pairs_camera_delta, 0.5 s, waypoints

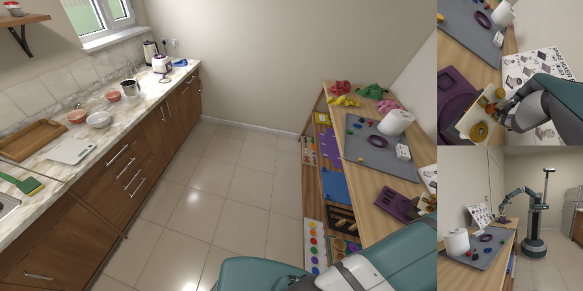R 892 232 667, 14 79 60, 80 -45 40, 1, tips 16 35 124, 17 57 125, 7 45 63. Base. Camera 780, 0 -70 -71

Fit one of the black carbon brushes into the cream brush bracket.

position x=+0 y=+6 z=+6 rotation rx=-0.3 ry=-0.3 rz=-0.2 grip=-1 thumb thumb_x=+1 thumb_y=+9 thumb_z=-3 index index_x=+1 index_y=-9 index_z=-3 middle middle_x=+0 middle_y=+0 middle_z=+0 | base forward=+0 left=+0 turn_left=+0.0
